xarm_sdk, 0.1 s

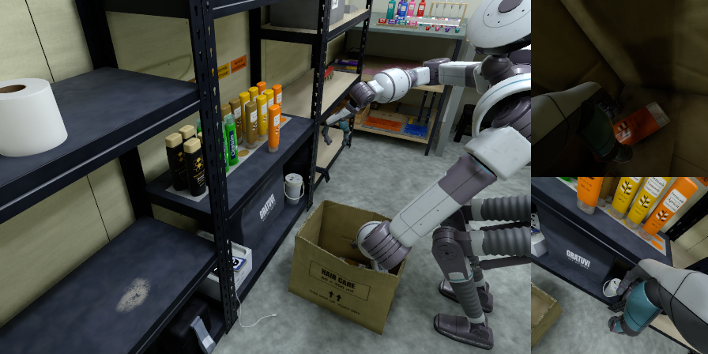R 716 -224 579, -15 1 -99, 99 -1 -15, 51, tips 22 22 153, 30 93 154, 5 94 155. L 386 102 78, 9 -9 -99, 71 -70 12, 73, tips 21 -11 153, 30 -105 155, 6 -105 155. Base. Camera 350 1212 1339, 38 -74 -55, -89 -46 0
right.set_servo_cartesian([715.8, -224.2, 578.9, -171.4, -0.3, 89.4])
right.set_gripper_position(363)
right.move_thumb(21.5, 22.4, 153.2)
right.move_index(30.0, 93.4, 154.2)
right.move_middle(5.3, 93.9, 154.5)
left.set_servo_cartesian([386.3, 102.0, 78.2, 173.0, 0.1, 45.4])
left.set_gripper_position(522)
left.move_thumb(21.4, -11.4, 153.4)
left.move_index(30.1, -104.7, 154.6)
left.move_middle(6.0, -105.0, 154.5)
base.move(0.0, 0.0, 0.0)

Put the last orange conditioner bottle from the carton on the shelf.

right.set_servo_cartesian([715.9, -224.2, 578.6, -171.4, -0.3, 89.4])
right.set_gripper_position(365)
right.move_thumb(21.8, 22.3, 153.2)
right.move_index(29.9, 94.2, 154.2)
left.set_servo_cartesian([385.6, 101.3, 54.2, 173.0, 0.1, 45.6])
left.set_gripper_position(520)
left.move_thumb(21.8, -11.0, 153.4)
left.move_index(30.1, -104.5, 154.6)
left.move_middle(6.0, -104.8, 154.5)
base.move(-0.1, 0.0, 0.0)
